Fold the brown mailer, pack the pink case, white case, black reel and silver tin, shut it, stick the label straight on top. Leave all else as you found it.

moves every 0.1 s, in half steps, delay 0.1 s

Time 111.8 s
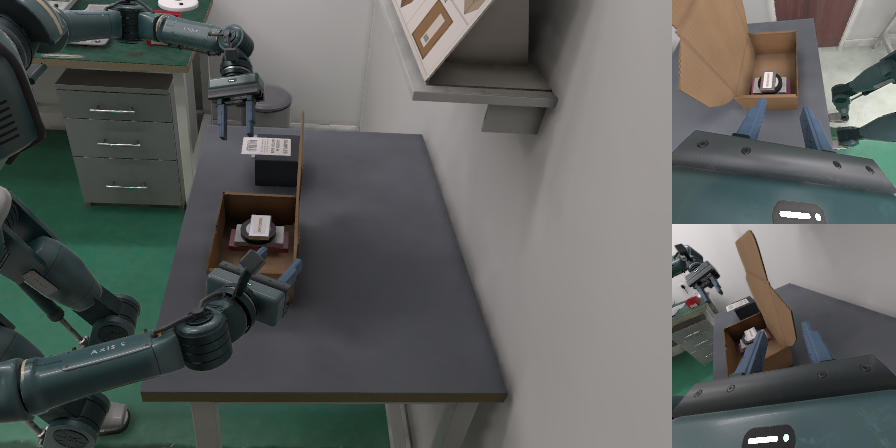C539 R493653416538518591592500461049e399646345 L464654512513556418403525502048e388627585

L601490509449456516500
L600494497449456516500
L585498486457462514500
L565500483466470510500
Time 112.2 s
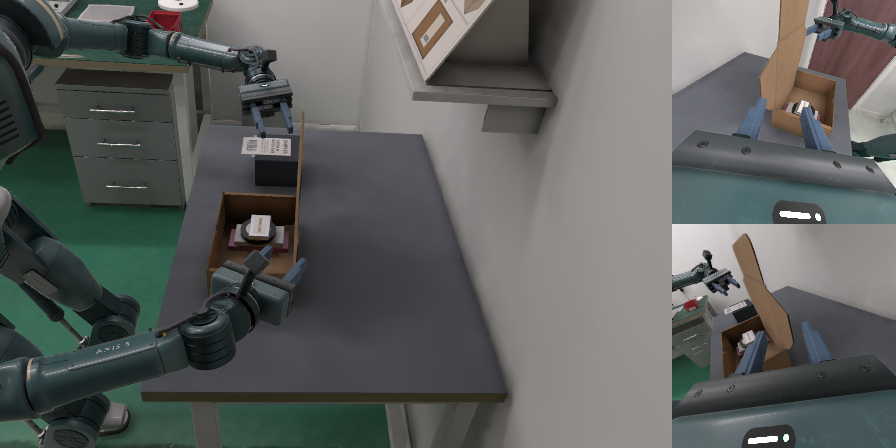C539 R494653416539518590592500460049e400647346 L485652514536527410407507465048e392634581

L535500486480484505500
hold
L500498498500498500500
hold
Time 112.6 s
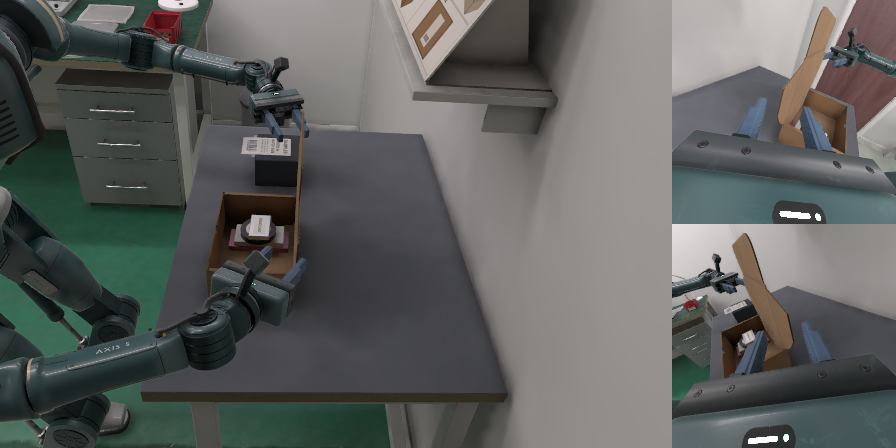C539 R494653416539518590592500460049e400647346 L492652512544517412410499455048e394640577

hold
R514502531 L510502467
R525504563502500500497 L523500437500500500497
R526504577 L524500425
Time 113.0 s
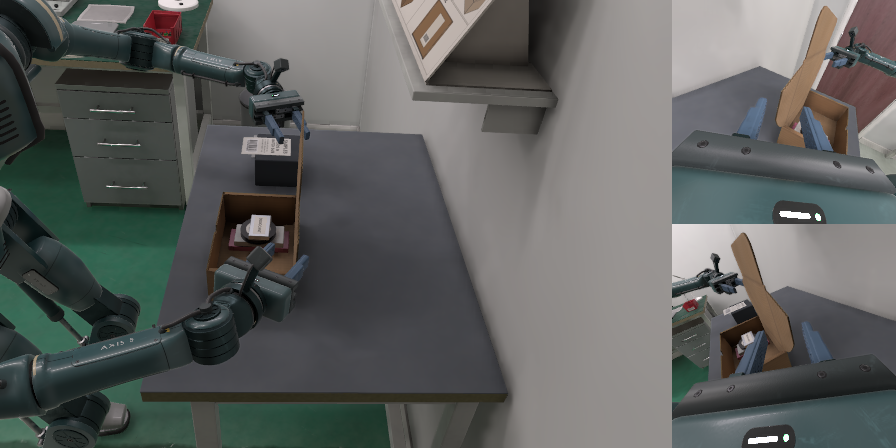C539 R495653421539518590592500461047e401647347 L493652508544517412411500455046e395640576

R519502565500504500497 L519500437500496500497
R502502544498524500500 L502500456502476500500
R487504523498544502497 L489500477502456500497
R480500507500540500500e476458451 L484500493500460500500
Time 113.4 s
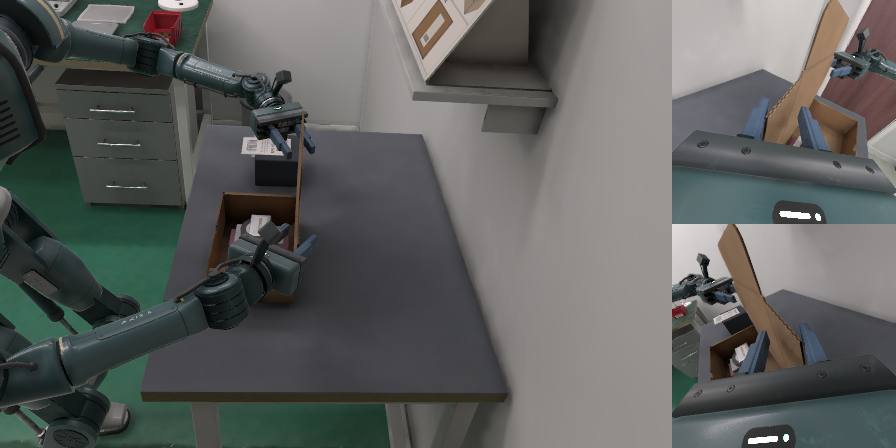C539 R498654432549518585587500450040e406649352 L496653496554518418417500445039e399641573

R488496503502522500497 L490498496498478500497
R498500504500512500500 L498500498500488500500
R499498516500508500497e521448487 L498500494500490500497
R495498518500508500500 L496500494500490500500
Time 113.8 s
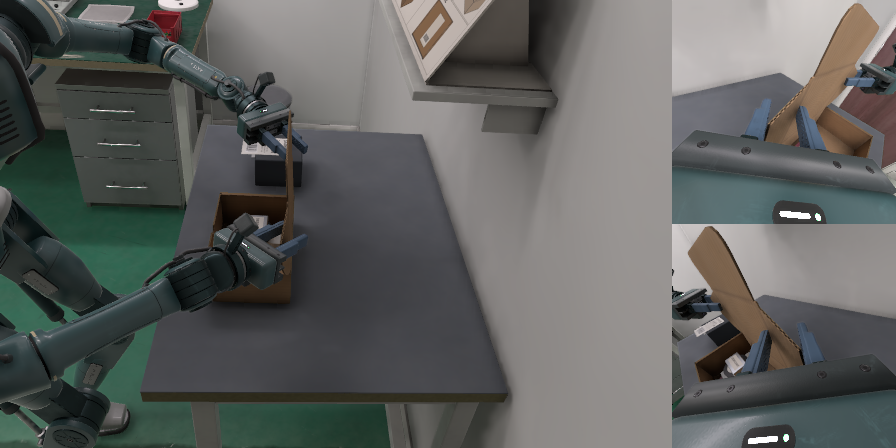C539 R496654433563518576577499436035e403641344 L494652496567518428427500432033e396635578

R496502504500510500497 L496500494500490500497
R494500502502508500500e528414495 L496500490500492500500
R496500502502508502497e526426503 L498500490498492500497
R500504500498512502500 L498500494500490500500
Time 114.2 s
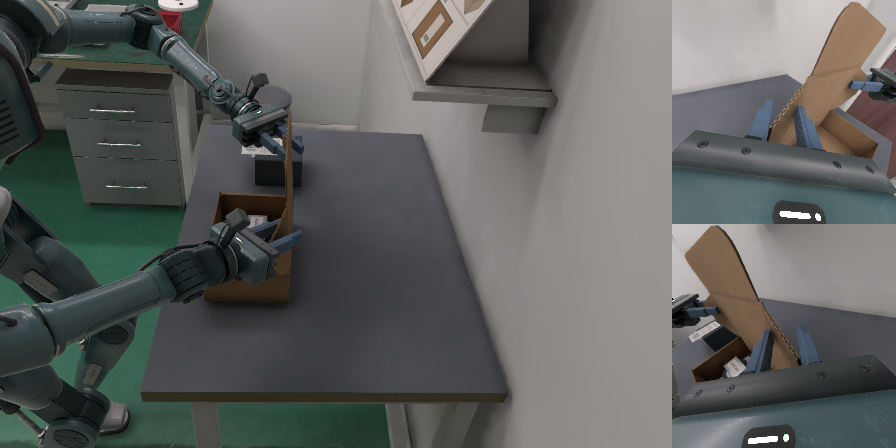C539 R495653434567516572573500432032e409624342 L493652495572518433432500427031e398627580

R502504498498512500497 L498500496500490500497
R500504498498512500500 L498500498500490500500
R498504500498514502497 L500500496500486500497
R496502506500528502500 L498500492500472500500
